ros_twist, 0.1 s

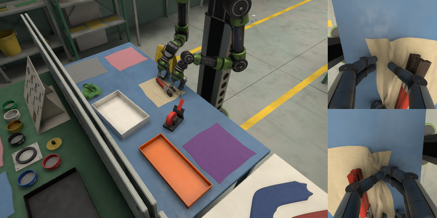R 361 -64 14, 0 0 -100, -100 9 0, 0, tips 0 -4 142, 12 5 144, -12 6 144. L 362 87 16, 0 0 -100, 100 -7 0, 23, tips 0 20 144, 12 -19 146, -12 -22 146. Base. Camera 1062 915 944, -40 -57 -72, -80 60 -3

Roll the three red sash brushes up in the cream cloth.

right_twist: {linear: {x: 0.000, y: 0.000, z: 0.000}, angular: {x: 0.00, y: 0.00, z: 0.00}}
right_gripper: {position: 0.000}
right_thumb: {thumb_x: 0.000, thumb_y: 0.000, thumb_z: 0.000}
right_index: {index_x: 0.000, index_y: 0.000, index_z: 0.000}
right_middle: {middle_x: 0.000, middle_y: 0.000, middle_z: 0.000}
left_twist: {linear: {x: 0.012, y: 0.001, z: -0.004}, angular: {x: 0.00, y: 0.00, z: 0.00}}
left_gripper: {position: 0.000}
left_thumb: {thumb_x: 0.000, thumb_y: -0.043, thumb_z: -0.026}
left_index: {index_x: 0.000, index_y: 0.045, index_z: -0.014}
left_middle: {middle_x: 0.000, middle_y: 0.043, middle_z: -0.023}
cmd_vel: {linear: {x: 0.000, y: 0.000}, angular: {z: 0.00}}
